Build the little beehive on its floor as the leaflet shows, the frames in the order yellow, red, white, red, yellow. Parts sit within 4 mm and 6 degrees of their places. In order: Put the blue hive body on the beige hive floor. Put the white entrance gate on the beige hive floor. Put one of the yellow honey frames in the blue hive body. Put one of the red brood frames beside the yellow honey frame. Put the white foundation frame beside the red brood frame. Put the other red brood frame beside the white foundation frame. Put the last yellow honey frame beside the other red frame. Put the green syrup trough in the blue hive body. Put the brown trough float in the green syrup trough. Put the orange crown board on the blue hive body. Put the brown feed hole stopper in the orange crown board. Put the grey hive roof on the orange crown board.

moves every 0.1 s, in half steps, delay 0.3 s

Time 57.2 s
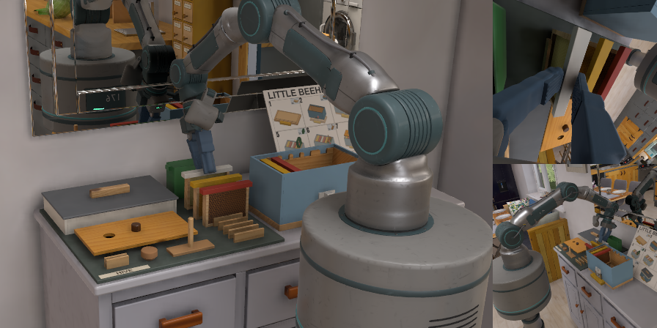C519 R485659687524589461545454424019e518554644

R501434498
R501456498
R502478499
hold
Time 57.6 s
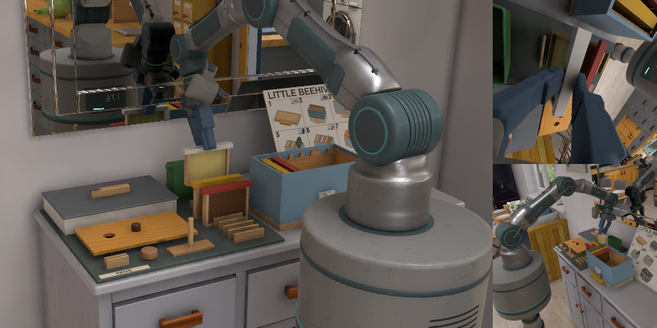C519 R484642687523589461546455423019e520546640

hold
hold
hold
hold
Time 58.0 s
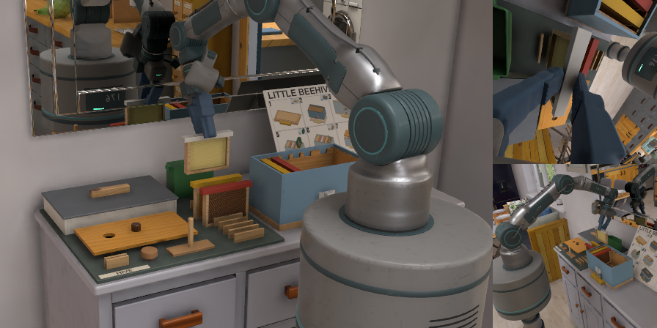C519 R484638688524589461545454424019e520546640

hold
R503498497
hold
R504496499
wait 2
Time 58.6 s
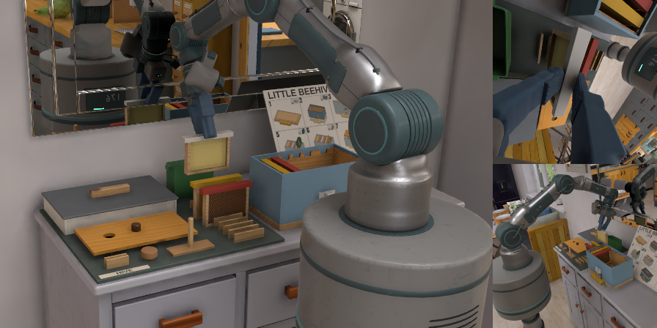C519 R485639687524589461545454424019e520545640

R506478498500502500500
R511456497500508500500
R526442496500520500500
R539446497500530500500
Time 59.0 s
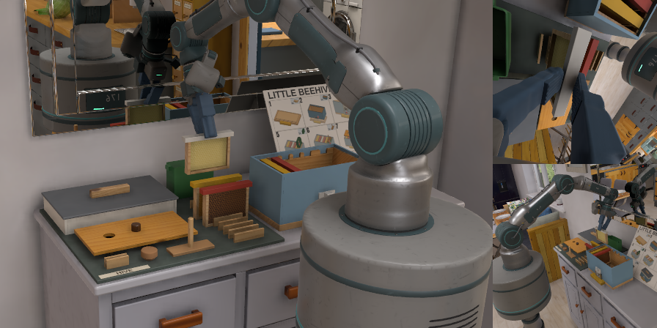C519 R485637688524589461545454424019e520545640

R546458499498536501500
R546468499498538501500
R546478499499538498500
R545482497499538498500
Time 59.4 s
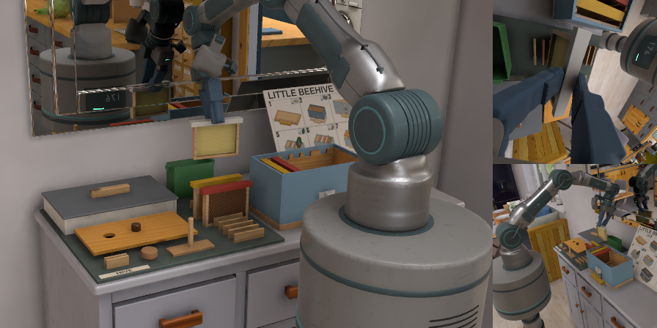C519 R491627687516589457530454416019e528536639

R547488496500538500500
R548490498500538500500
R546492499500538500500
R543494497500538500500
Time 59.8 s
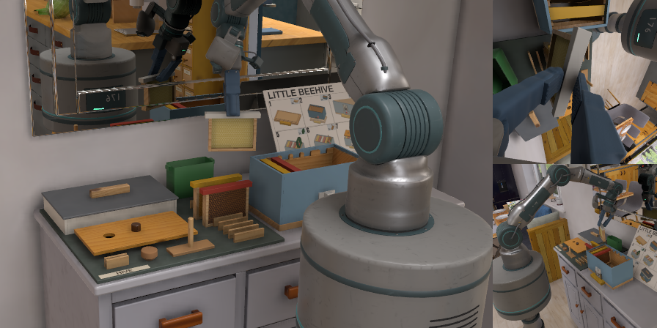C519 R502624687502589454502454411019e537529638

R546494499500538500500
R546496499500538500500
R544498499500538500500
R544498499500536500500
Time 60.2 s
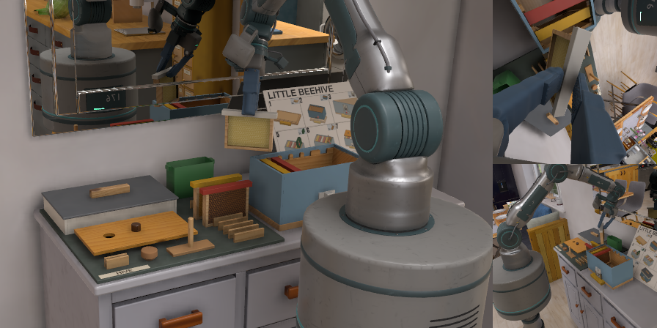C519 R510623687491589454481454414019e546523637

R544496499500536500500
R546496501500538500500
R546498499500538500500
R546500499500538500500
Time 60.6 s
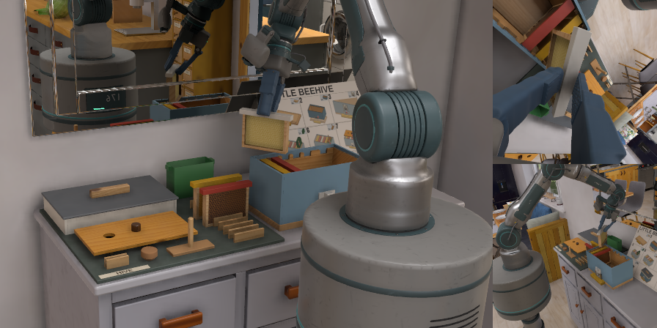C519 R519623687479588458458453422019e554519634

R544500499502538499500
R544500501502538499500
R544500501499538498500
R542508502499536498500
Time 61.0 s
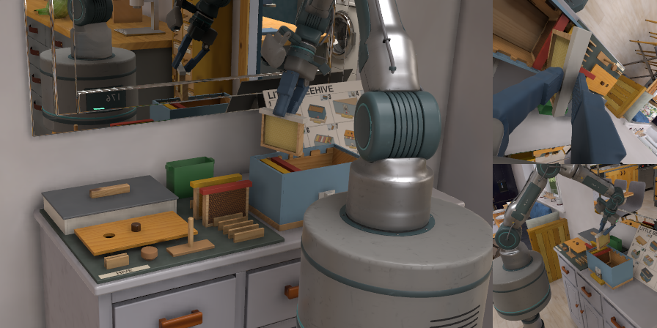C519 R529624688468588466438453437019e562515631

R531538499500526500500
R518570497500514500500
R506592498
R499592498502502499500
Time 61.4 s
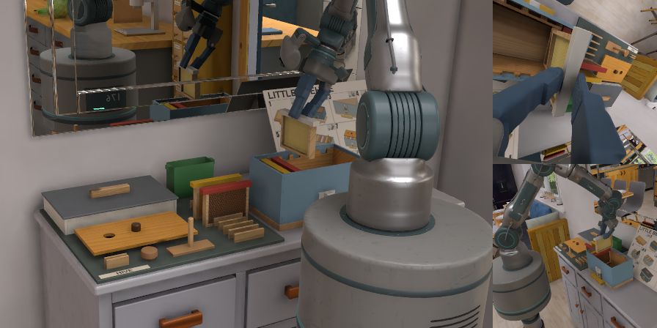C519 R537627688461588474425453454019e567513630

R499574496
R501548496
R501522496
hold
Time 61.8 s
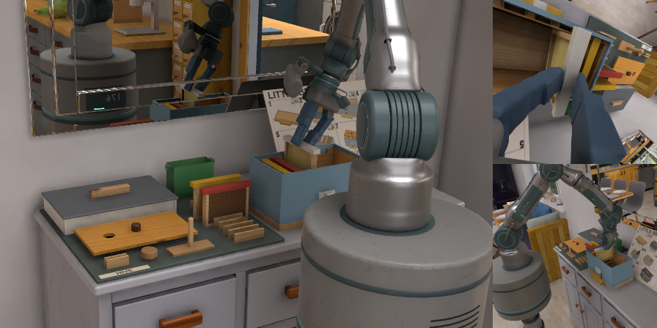C519 R538646689460588475424453456019e568521638

hold
R499496498
hold
hold
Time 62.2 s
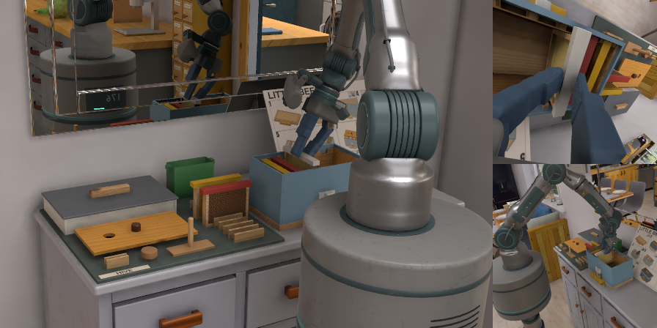C519 R538649688460588475424453456019e568522639

hold
R497496497
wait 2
R499498498
hold
R499500498
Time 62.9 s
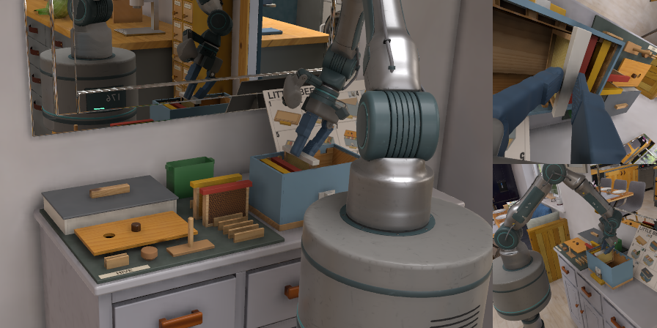C519 R538649688460588475424453456019e567522639

R499502498
R499506498
R499512496
R499516496
R499518496
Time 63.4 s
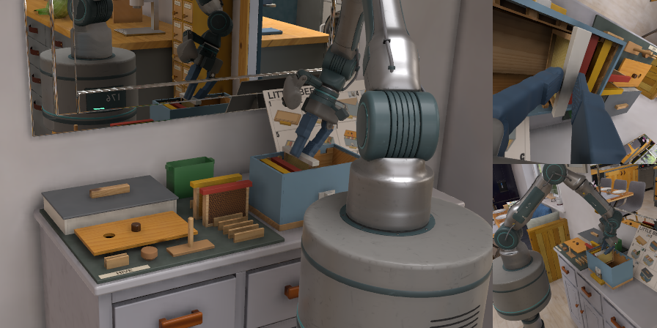C519 R538650689460588475424453456019e567523640

R501518496
R501516496
R499510498
R499504498
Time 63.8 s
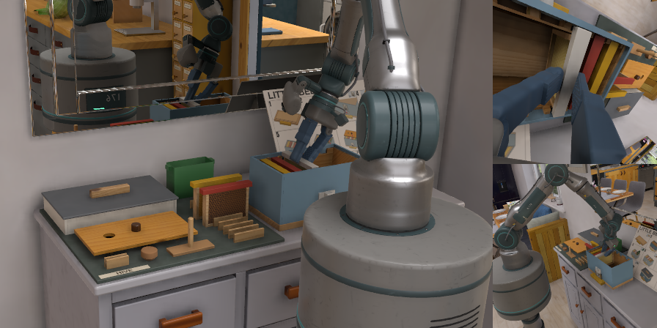C519 R538654688460588475424453456019e567525642

hold
hold
R499498496499500498510
R499498496500500500508
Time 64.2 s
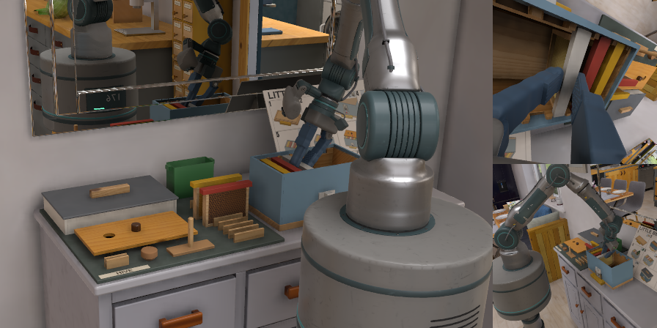C519 R538656689460588475424453456019e567526643

R499498496500500500500
hold
R499494498
R499482498
R499468498
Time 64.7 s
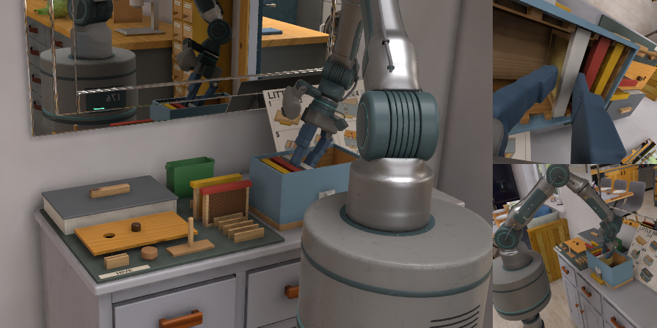C519 R538656688460588475423453456027e567526643

R496444495500498500500
R492430494500492500500
R481446487500480500500
R469474480500468500500
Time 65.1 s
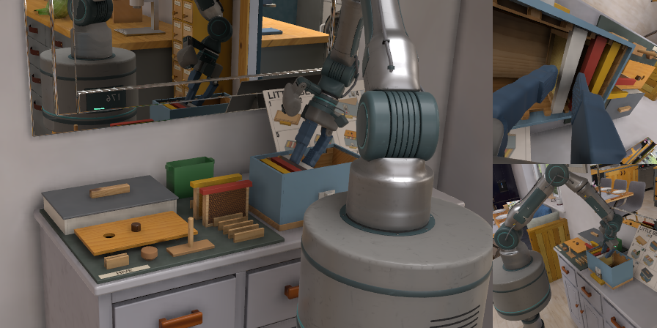C519 R538651689461589475423453456027e567522640

R463492476500462500500
R461494476500460500500
R465496473500460500500
R465496475500462500500
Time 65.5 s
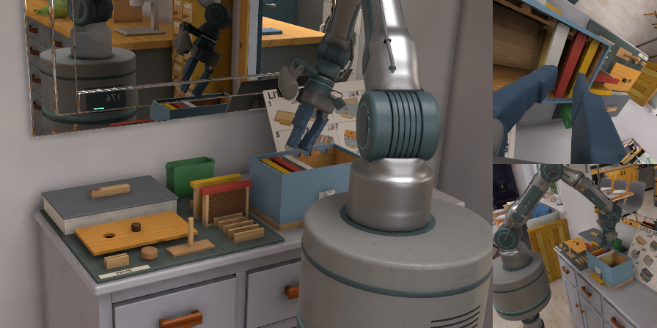C519 R533643686465589469432454444027e563520637

R465496475500462500500
R465496475498462501500
R465498475500462500500
R464498478500462500496
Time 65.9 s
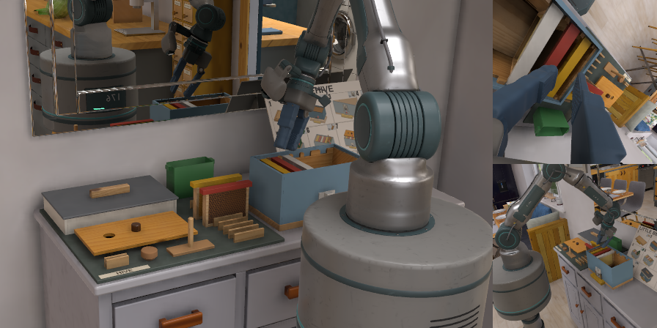C519 R525642681476589460453454425027e556521637

R466498477500462500500
R466498477500462500500
R466498477500462500500
R466500477500460500500
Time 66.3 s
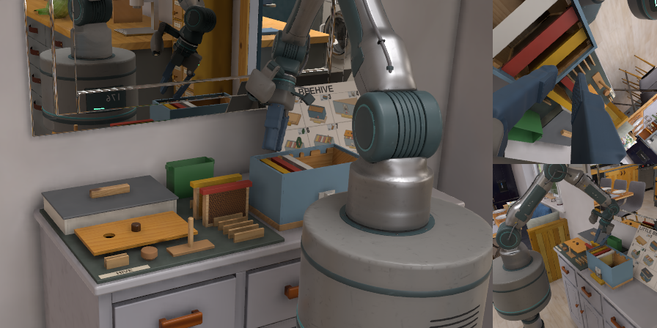C519 R518642677488589455475454415025e548523637

R466502479500460500500
R466504479500462500500
R466506477500462500500
R466510479500462500500
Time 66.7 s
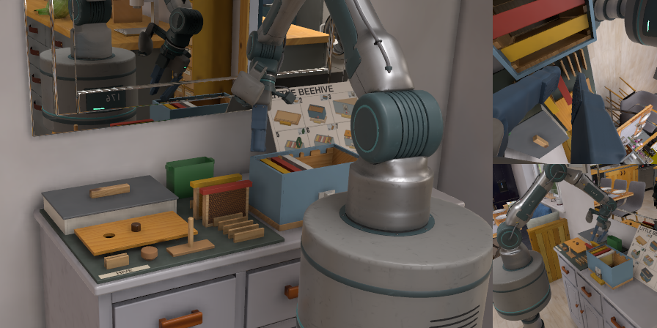C519 R512642673500589454497454411023e540525636

R466514479500462500500
R466522479500462500500
R469534480501462502500
R471546482501466502500
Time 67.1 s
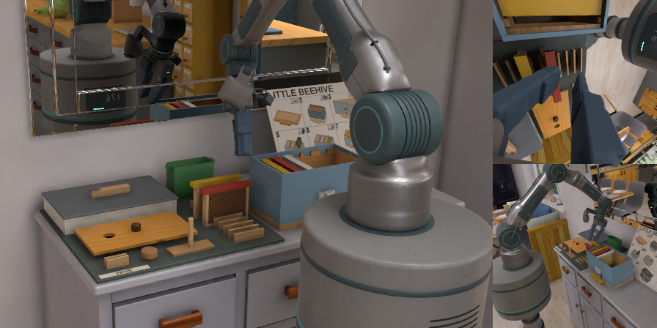C519 R505644669513588455522453414023e532527634

R480546489500478500500
R489540493500490500500
R499522498500496500500
hold
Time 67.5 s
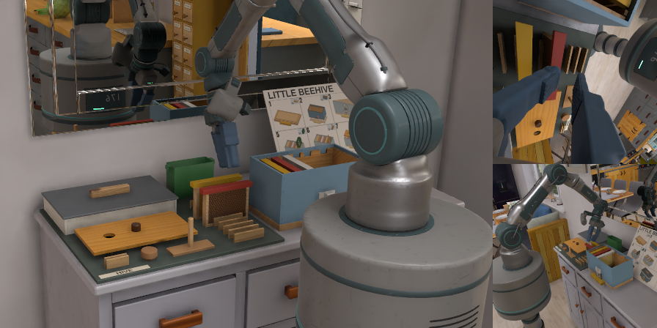C519 R498652665523589460543453423023e524533634

hold
R501498498
hold
hold
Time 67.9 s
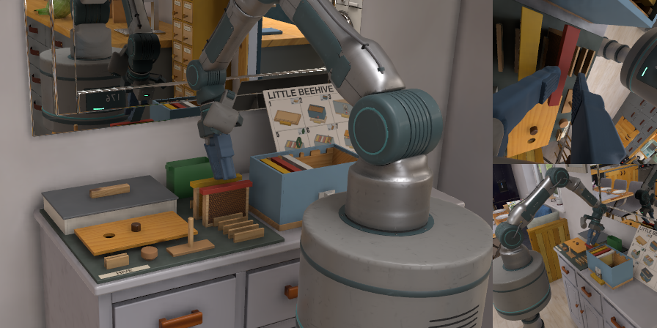C519 R497657665525588460545453424023e522535634

hold
R504498499
hold
hold
hold
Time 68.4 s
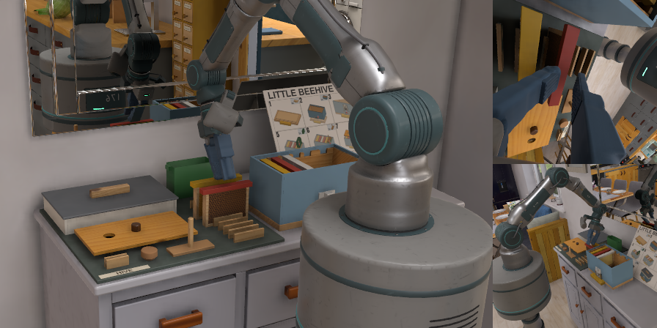C519 R497657665525588460545453424023e522535634

R502514499501500502500
R502528499
R502532499
R500522500
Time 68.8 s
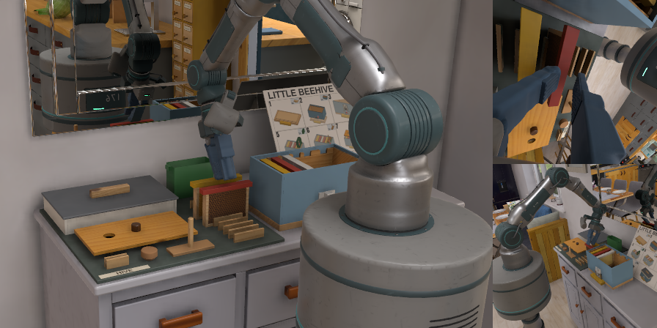C519 R498658665524589460545454424023e522535635

R501510498
hold
hold
R502498499500500500490
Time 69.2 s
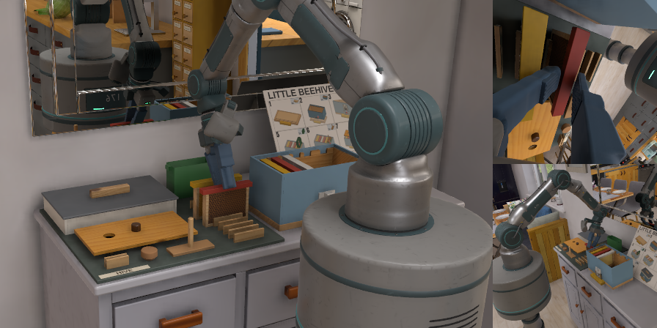C519 R498663665524589460545454424023e521539637

hold
hold
hold
R501494498
R501482498
